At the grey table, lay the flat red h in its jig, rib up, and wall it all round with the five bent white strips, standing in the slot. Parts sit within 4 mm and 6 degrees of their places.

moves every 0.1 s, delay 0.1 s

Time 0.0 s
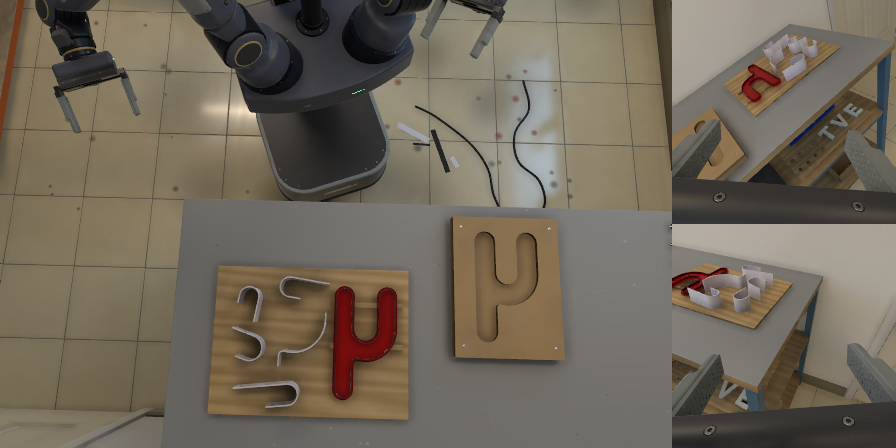C579 R386734352531536412408487462110e428663406 L559716384455541421432542560110e543682495

hold
B502502500
B508508500
B516517500
B525526501
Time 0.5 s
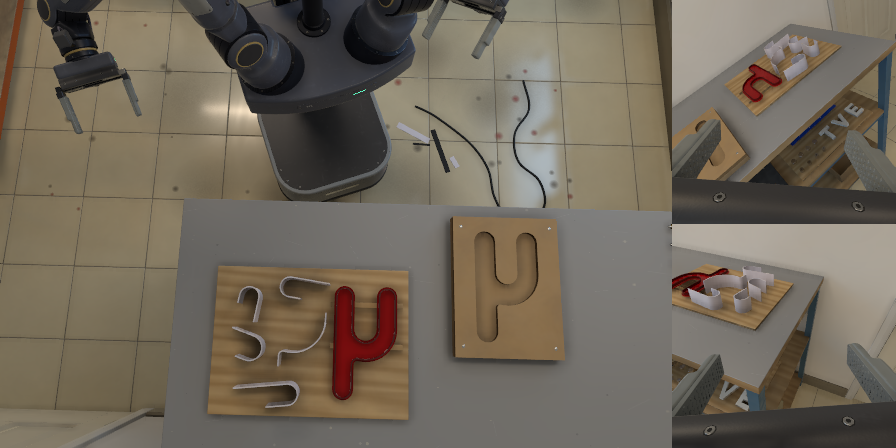C579 R388734351531536412408488462110e430663405 L560716383455541421432542560110e545682495

B532534501
B538540501
B542545501
B546549501
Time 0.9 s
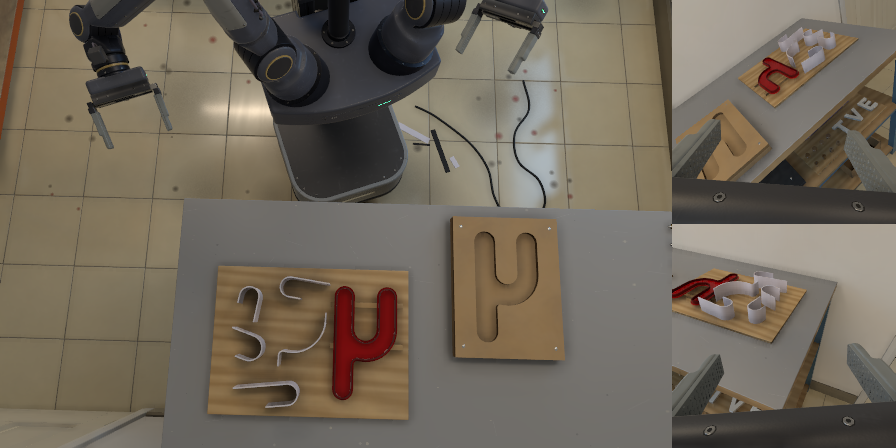C579 R407734342531536412408487462110e446663397 L579716374455541421432542560110e561682487

B548551501
B548551501
B546549501
R499500501 B545548501
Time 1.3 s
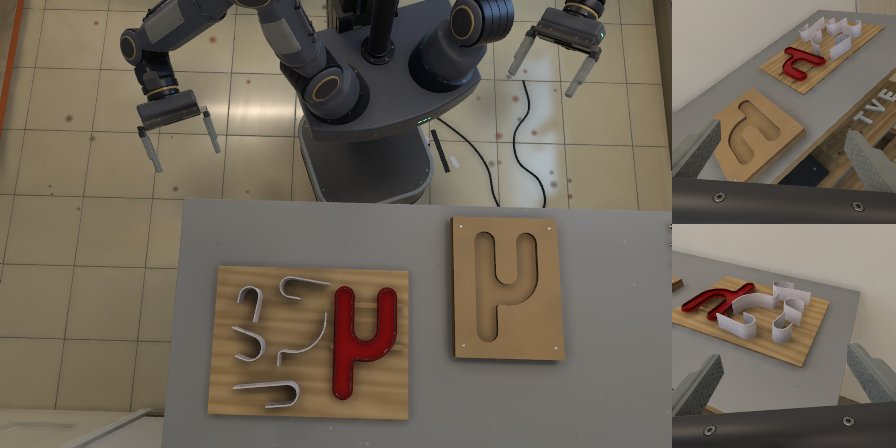C579 R433734329532536412408487462110e471663385 L605716362455541420432542560110e585682475

B540542501
B536538500
B528531500
B518522500
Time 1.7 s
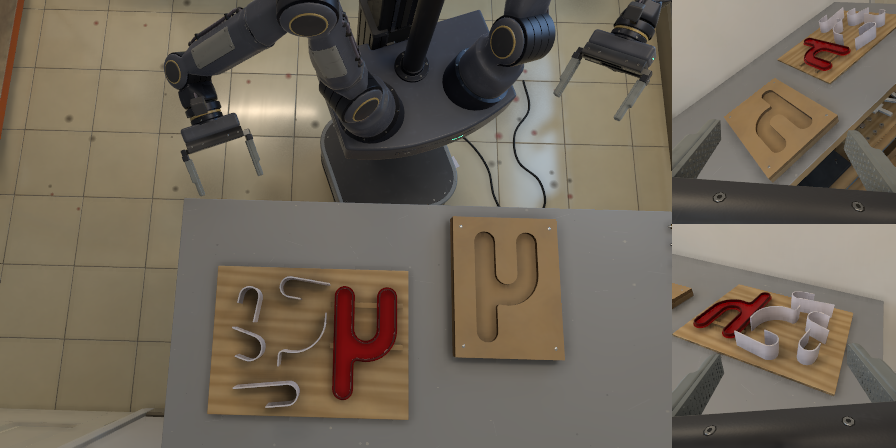C579 R454734318532536412408487462110e493663374 L626716351455541421432542560110e607683465

B511514500
hold
hold
hold
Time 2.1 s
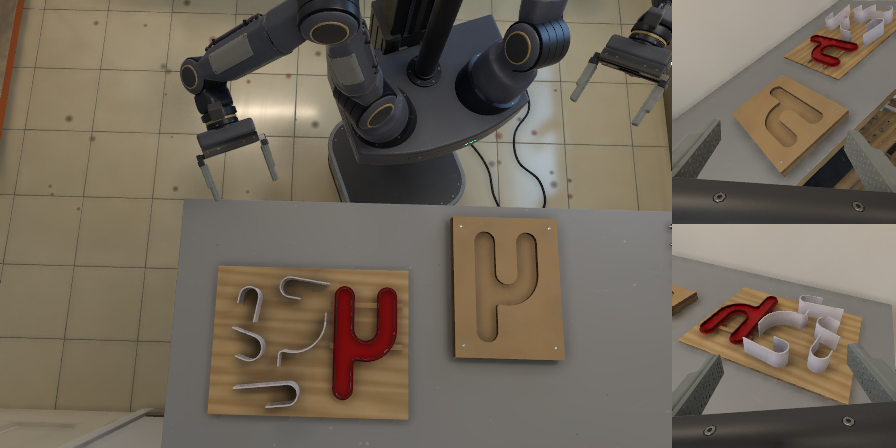C579 R459734316532536412408487462110e501663371 L631716349455541420432542560110e614683462

hold
hold
hold
hold
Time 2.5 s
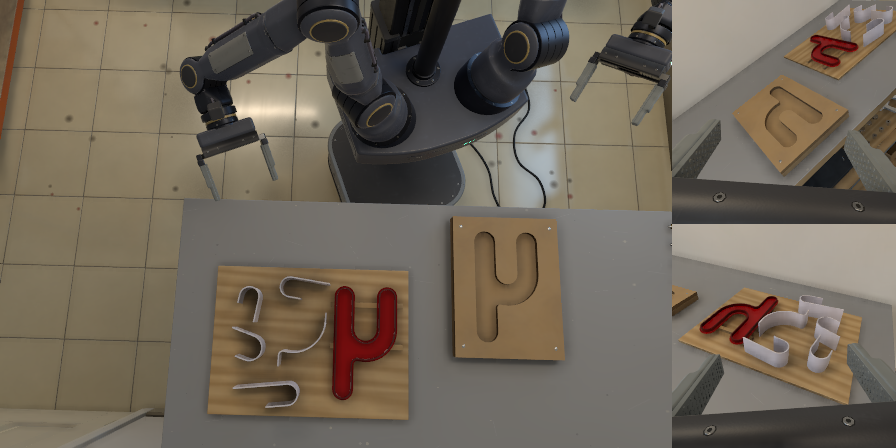C579 R459734316532536412408487462110e501663371 L631716349455541420432542560110e615683462

R510504492501501500476
R520509481502502500500
R531513470505504500500
R534516466508506500500
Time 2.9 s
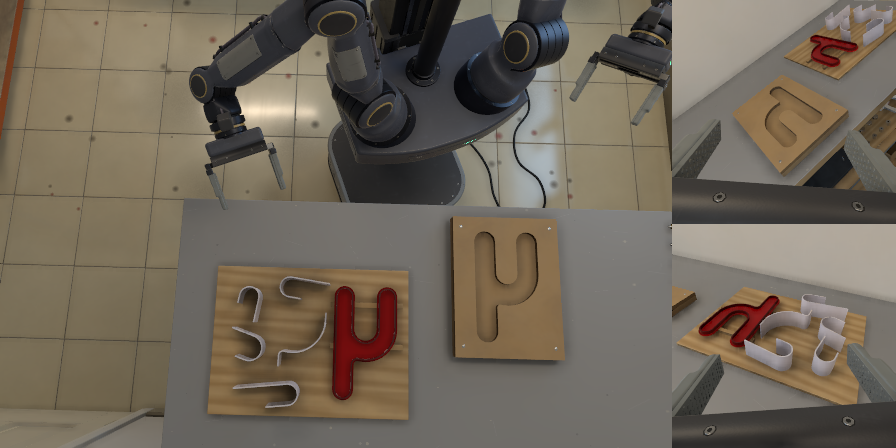C579 R464737311530538412408488463110e504662374 L631716350455541420432542560110e614683462

R537518463509508500500
R537519461510508500500
R537519462510508500500
R537518462510509500500
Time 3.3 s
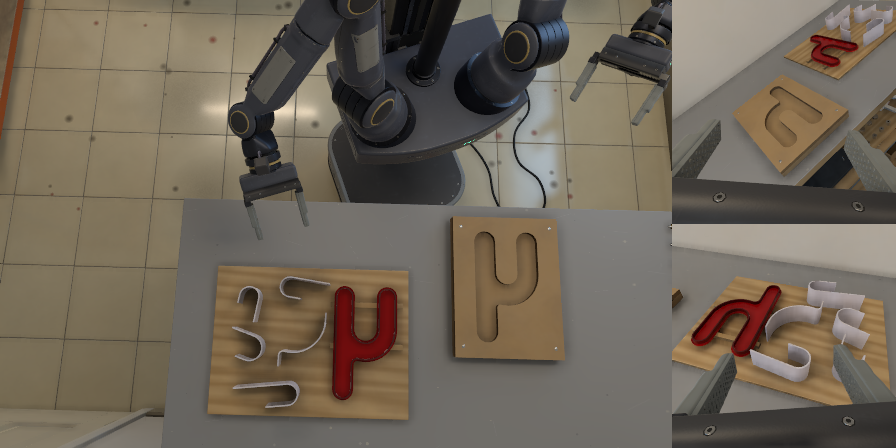C579 R479744294522549416404493471086e510662382 L631716350455541420432542560110e614683462

R537518463510509500500
R538519462510509500500
R537520462510508499500
R537520463510508499500
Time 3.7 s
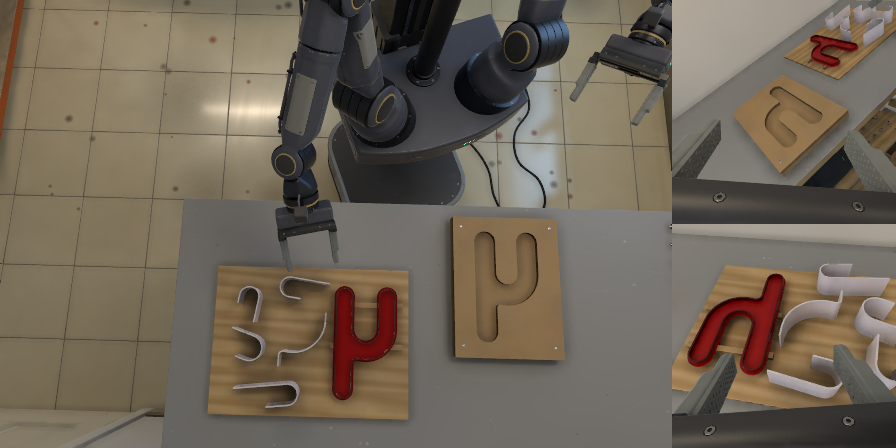C579 R493752278512561421402497482086e505662382 L631716349455541420432542560110e614683462

R538521463511508500500
R538523464510509500500
R537525464510509499500
R534527465509508499500
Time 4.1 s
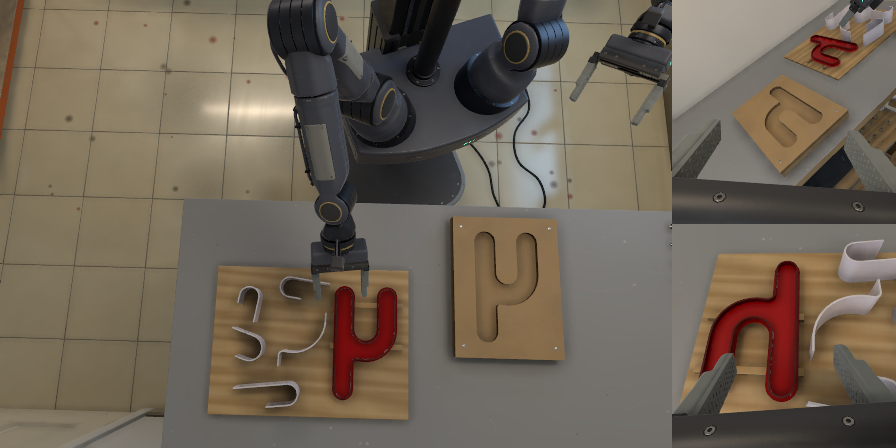C579 R508762263504572430400499494086e492666364 L631716350455541420432542560110e614683462

R530529472508506500500
R524529478505505500500
R516527486503503500500
R508522493
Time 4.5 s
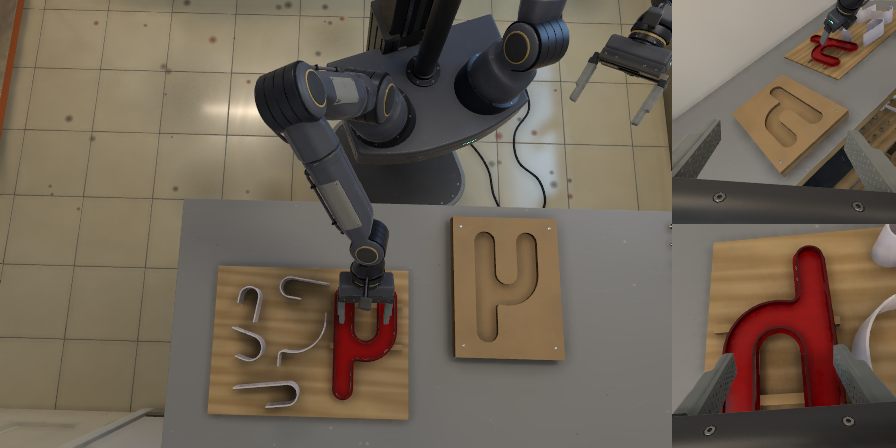C579 R519774251498579438400500503086e487675340 L631716349455541420432542560110e614683462

R504513498
hold
hold
hold
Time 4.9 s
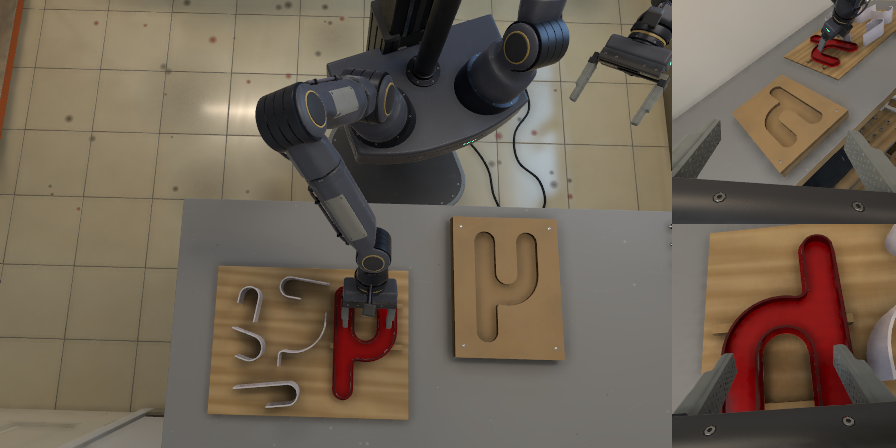C579 R521778250498579439400500503086e487679333 L631716350455541420432542560110e614683462

hold
hold
R501499502
R501499503
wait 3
R500509500
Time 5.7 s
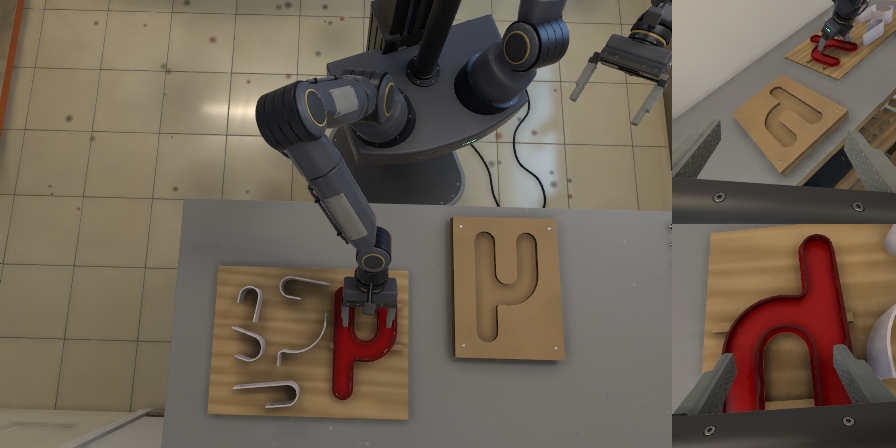C579 R521778250498579439400500503086e487679333 L631716349455541420432542560110e614683462

R500518499
R500522500e494517481
R501517501
R501510502
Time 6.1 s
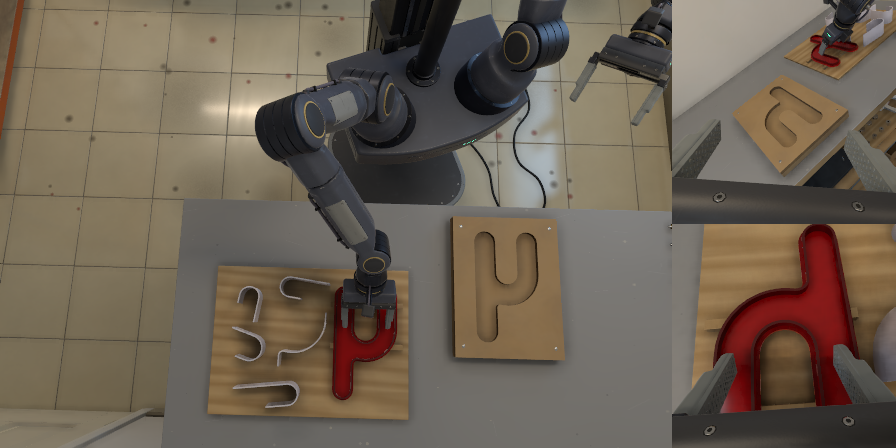C579 R521784249498579439400500503086e486682329 L631716349455541420432542560110e614683462

hold
hold
R500499502500500500460
R500499501500500500460
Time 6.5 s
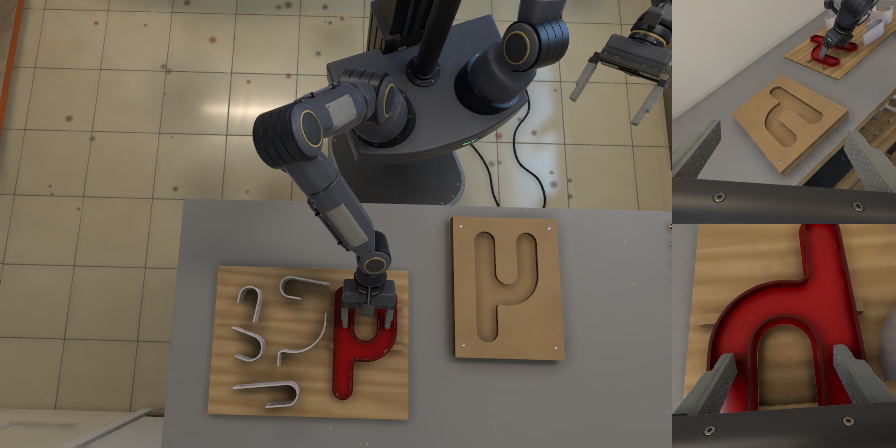C579 R521787249498579439400500503086e485684327 L631716349455541420432542560110e614683462

R501500501500500500460
R501500501500500500460
R501500502500500500460
R501500502500500500490
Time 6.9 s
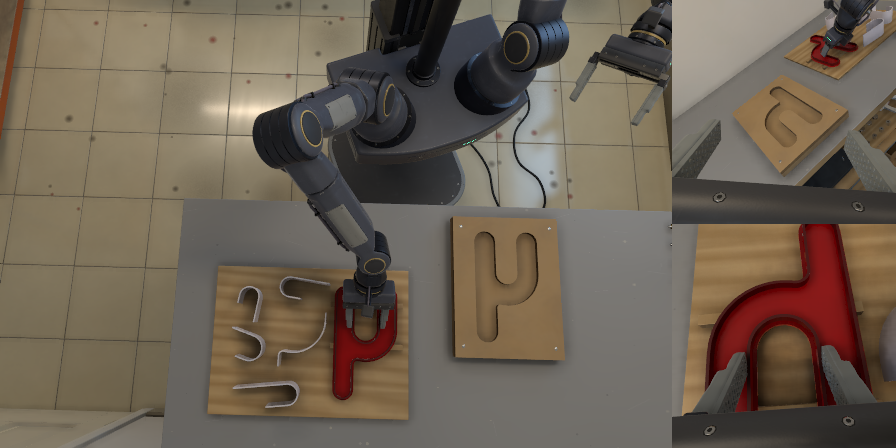C579 R521787249498579439400500503065e485684327 L631716349455541420432542560110e614683462

R501498502500500500490
R503488502500500500490
R508478504
R523475510
R538482516
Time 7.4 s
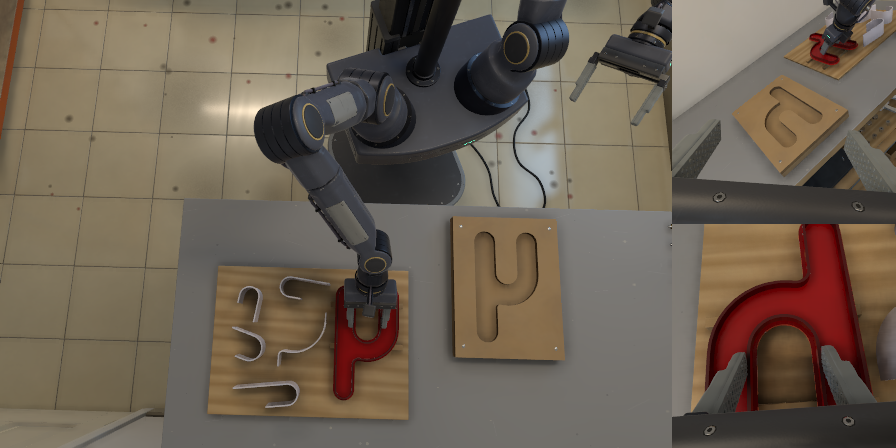C579 R522782250499579439400500503065e486681330 L631716349455541420432542560110e614683462

R549489519
R551495520
R552499521
R552500521
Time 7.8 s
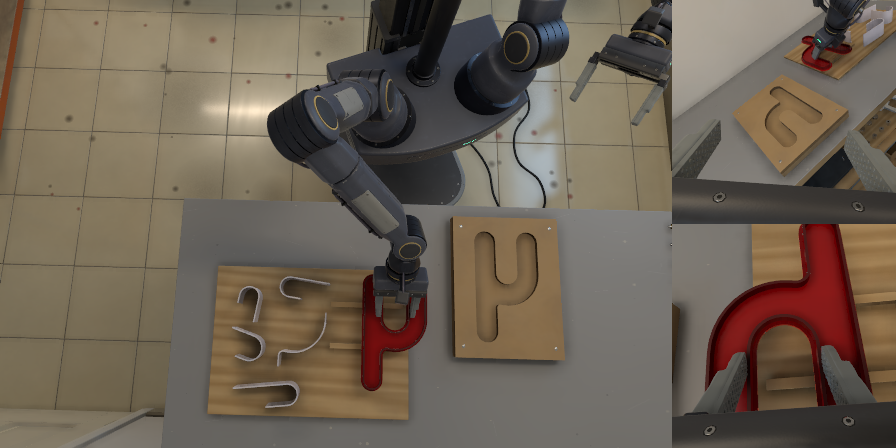C579 R539777256498579439400500503065e493680328 L631716349455541420432542560110e614683462

R552499521e524511476
R551499521
R551500521
R551500521
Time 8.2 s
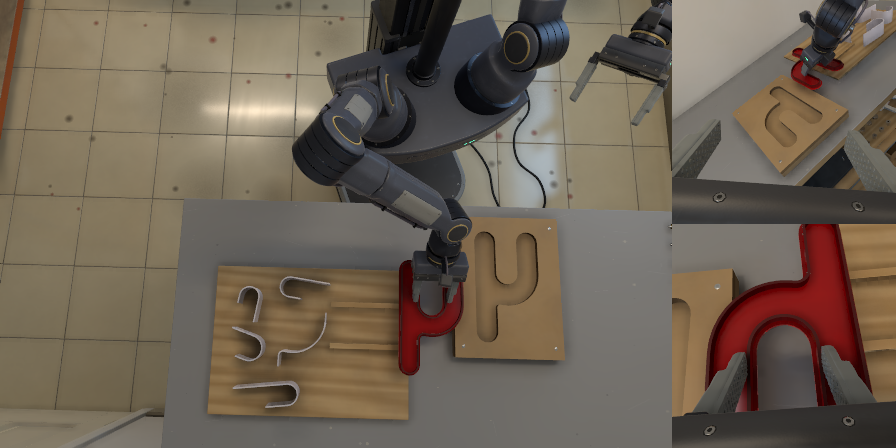C579 R560777265498579439400500503065e503683320 L631716349455541420432542560110e614683462

R551499521
R552499521
R552500521
R550501520e541515489
